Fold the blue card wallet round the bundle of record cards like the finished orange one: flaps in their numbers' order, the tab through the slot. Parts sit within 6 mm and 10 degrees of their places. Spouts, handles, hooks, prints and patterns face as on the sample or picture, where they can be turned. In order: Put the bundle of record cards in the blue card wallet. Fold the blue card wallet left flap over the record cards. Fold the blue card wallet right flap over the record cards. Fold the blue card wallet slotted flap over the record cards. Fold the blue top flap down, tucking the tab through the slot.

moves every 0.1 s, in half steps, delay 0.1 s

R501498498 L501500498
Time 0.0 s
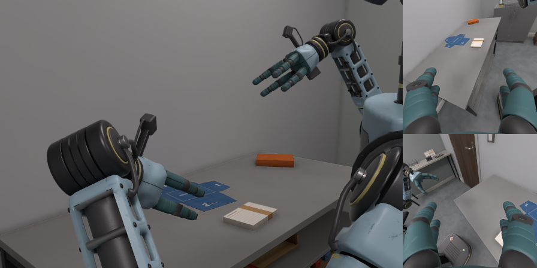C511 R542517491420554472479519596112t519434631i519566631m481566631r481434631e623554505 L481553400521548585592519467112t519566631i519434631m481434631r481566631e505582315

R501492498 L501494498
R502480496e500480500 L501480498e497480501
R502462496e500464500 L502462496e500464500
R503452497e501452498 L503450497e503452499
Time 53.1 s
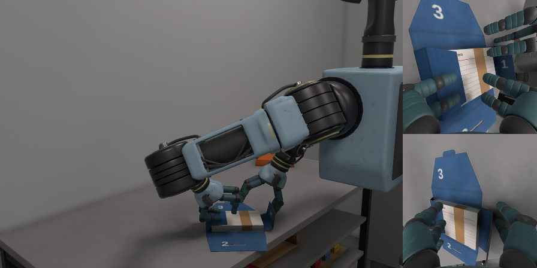C511 R541613537453588504588547502092t519446631i519554631m481555631r481446631e629543574 L518614521558576528581445480036t519526610i519474611m481477608r481526611e486553431

R494498499
R496494498 Lm500491506
R496488498 Lm500490506
R494486498
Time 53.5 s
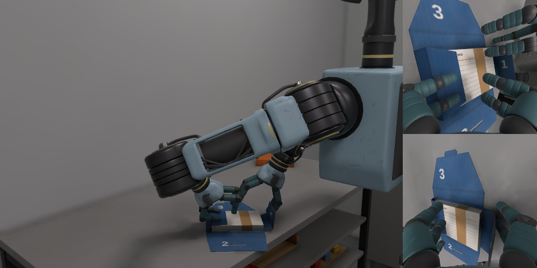C511 R540613537453588504588547502092t519446631i519554631m481555631r481446631e628543574 L519614521558576528581445480036t519526610i519474611m481477609r481526611e486553431

R494484499 Lm500489506
R492486499 Lm500488506
R489486500
R487488499m500498501 Lm500487506
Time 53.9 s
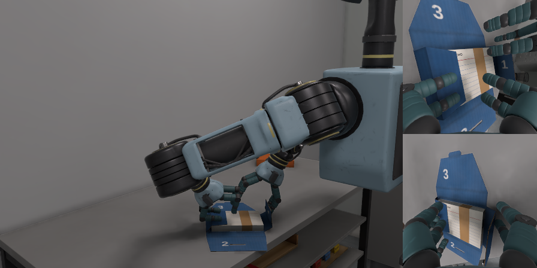C511 R539610537453588504588547502092t519446631i519554631m481555631r481446631e627542574 L519614521558577528581445480036t519526610i519474611m481476609r481526611e486553431

R487490499
R486492498 Lm500486506
R485496500m500496501
R485498500 Lm500485506
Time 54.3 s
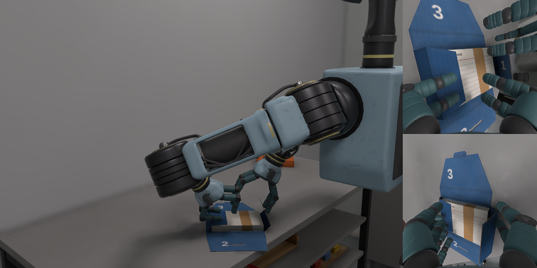C511 R537609537453588504588547502092t519446631i519554631m481557631r481446631e625542574 L519614521558577528581445480036t519526610i519474611m481476610r481526611e486553431

R485498500m500495501
R489500500m500494501 Lm500485506
Lm500485506
Rm500494501 Lm500484506
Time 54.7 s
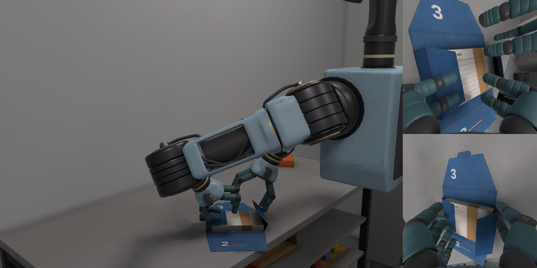C511 R535608537453588504588547502092t519446631i519554631m481556631r481446631e623541574 L519613521558577528582446480036t519526610i519474611m481475610r481526611e486553431

hold
hold
Lm500483506
hold
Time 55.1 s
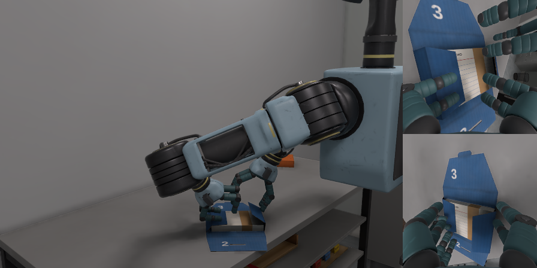C511 R534608537453588504588547502092t519446631i519554631m481552631r481446631e623541574 L519613521558577528582446481036t519526610i519474611m481475610r481526611e486553431

Rm500500501
Lm500482506
Rm500501500
Rm500501500 Lm500482507
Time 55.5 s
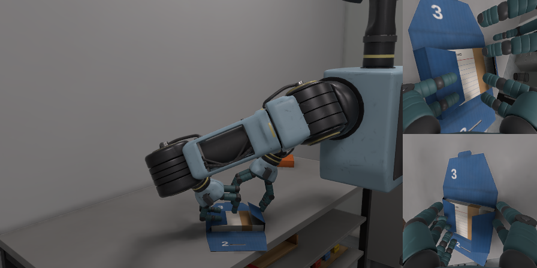C511 R534608537453588504588547502092t519446631i519554631m481551632r481446631e623541574 L519613521558577528582446481036t519526610i519474611m481475610r481526611e486553431

R498502499500500500500m500501500
R496502500499500493500m500501500 Lm500481507
R491504501496500485500m500502500
R488506503493500480500 Lm500481506
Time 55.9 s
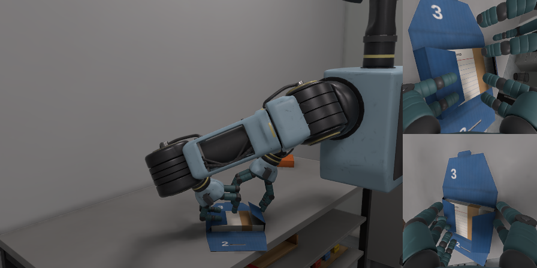C511 R534608537454589504589546502092t519446631i519554631m481553632r481446631e622541574 L519613521558577528582446481036t519526610i519474611m481474611r481526611e486553431

R486508503492500477500e457488494
R488510503494500478500 L501504498
R489510500496500479500m500499500 L501498498
R491508501496500483500 L498496499m500481506
